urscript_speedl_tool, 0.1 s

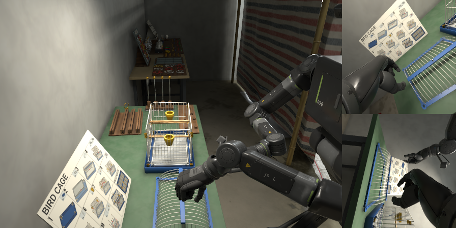R 197 625 777, -82 49 29, -45 -26 -85, 22, tips 15 20 125, 15 70 125, 6 43 74, -10 40 66, -21 39 59. L 43 582 583, -5 100 3, 99 5 -13, 20, tips 15 -23 124, 15 -72 125, 6 -43 74, -10 -40 66, -21 -40 59. Base. Camera 752, -1 44 90, 100 2 0

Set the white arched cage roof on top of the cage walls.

speedl(in_tool([-0.041, 0.024, 0.079, 0.40, 0.43, 0.41]), a=5) # right
rq_move(207) # right
set_thumb([0.000, 0.000, 0.000]) # right
set_index([0.001, -0.041, -0.010]) # right
set_middle([0.000, 0.000, 0.000]) # right
set_ring([0.000, -0.001, -0.012]) # right
set_little([0.000, 0.000, 0.000]) # right
speedl(in_tool([0.026, -0.048, 0.112, -0.14, -0.06, -0.31]), a=5) # left
rq_move(213) # left
set_thumb([-0.004, 0.016, 0.004]) # left
set_index([-0.003, -0.010, 0.004]) # left
set_middle([0.000, -0.009, 0.014]) # left
set_ring([0.001, 0.002, 0.012]) # left
set_little([-0.001, 0.010, 0.018]) # left
set_base([0.000, 0.000, 0.00])
